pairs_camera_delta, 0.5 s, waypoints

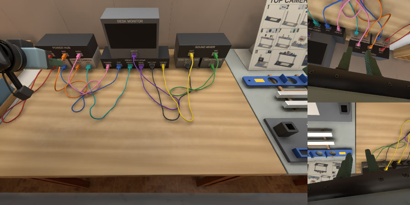R 388 -82 310, -7 38 92, -97 21 -16, 32. L -327 -127 425, -1 -19 98, -100 0 0, 32. Base. Head 0 53. Camera 430, 0 -60 -80

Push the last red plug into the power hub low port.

done
